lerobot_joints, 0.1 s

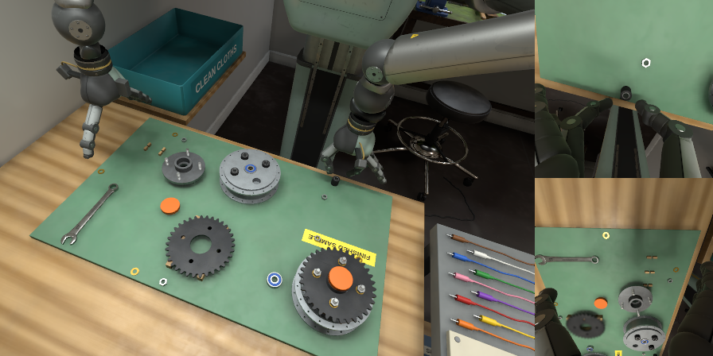R joints 118 63 -131 110 -72 6 -52, 467 -390 145, 0 0 -100, -100 -10 0, 126, tips 0 -99 128, 23 101 129, 0 101 129, -23 103 129. L joints 101 22 -128 138 -59 -16 -59, 296 123 65, -1 0 -100, 23 -97 -1, 32, tips 0 26 145, 23 -103 129, 0 -24 146, -23 -100 132. Torso joints 762. Base. Camera 869 65 626, -64 -15 -76, -34 94 10
{"right_j1.pos": 118.1, "right_j2.pos": 63.0, "right_j3.pos": -130.9, "right_j4.pos": 109.9, "right_j5.pos": -71.5, "right_j6.pos": 6.3, "right_j7.pos": -52.1, "right_grip.pos": 100, "right_thumb_x.pos": 0.0, "right_thumb_y.pos": -99.3, "right_thumb_z.pos": 127.5, "right_index_x.pos": 23.0, "right_index_y.pos": 101.0, "right_index_z.pos": 129.5, "right_middle_x.pos": 0.0, "right_middle_y.pos": 101.3, "right_middle_z.pos": 129.3, "right_ring_x.pos": -23.0, "right_ring_y.pos": 102.7, "right_ring_z.pos": 128.9, "left_j1.pos": 101.1, "left_j2.pos": 21.6, "left_j3.pos": -127.7, "left_j4.pos": 137.6, "left_j5.pos": -58.7, "left_j6.pos": -15.8, "left_j7.pos": -59.1, "left_grip.pos": 25, "left_thumb_x.pos": 0.0, "left_thumb_y.pos": 25.9, "left_thumb_z.pos": 144.6, "left_index_x.pos": 23.0, "left_index_y.pos": -102.5, "left_index_z.pos": 128.8, "left_middle_x.pos": 0.0, "left_middle_y.pos": -23.8, "left_middle_z.pos": 146.2, "left_ring_x.pos": -23.0, "left_ring_y.pos": -99.9, "left_ring_z.pos": 131.6, "t1.pos": 762.2, "forward.pos": 0.0, "left.pos": 0.0, "turn_left.pos": 0.0}

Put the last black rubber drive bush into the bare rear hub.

{"right_j1.pos": 118.1, "right_j2.pos": 63.0, "right_j3.pos": -130.9, "right_j4.pos": 109.9, "right_j5.pos": -71.5, "right_j6.pos": 6.3, "right_j7.pos": -52.1, "right_grip.pos": 100, "right_thumb_x.pos": 0.0, "right_thumb_y.pos": -97.8, "right_thumb_z.pos": 129.1, "right_index_x.pos": 23.0, "right_index_y.pos": 97.0, "right_index_z.pos": 132.0, "right_middle_x.pos": 0.0, "right_middle_y.pos": 97.3, "right_middle_z.pos": 131.8, "right_ring_x.pos": -23.0, "right_ring_y.pos": 98.7, "right_ring_z.pos": 131.4, "left_j1.pos": 100.6, "left_j2.pos": 21.4, "left_j3.pos": -127.9, "left_j4.pos": 137.1, "left_j5.pos": -58.6, "left_j6.pos": -16.1, "left_j7.pos": -59.4, "left_grip.pos": 25, "left_thumb_x.pos": 0.0, "left_thumb_y.pos": 26.5, "left_thumb_z.pos": 144.3, "left_index_x.pos": 23.0, "left_index_y.pos": -102.9, "left_index_z.pos": 128.7, "left_middle_x.pos": 0.0, "left_middle_y.pos": -24.2, "left_middle_z.pos": 146.3, "left_ring_x.pos": -23.0, "left_ring_y.pos": -103.9, "left_ring_z.pos": 127.6, "t1.pos": 762.1, "forward.pos": 0.0, "left.pos": 0.0, "turn_left.pos": 0.0}
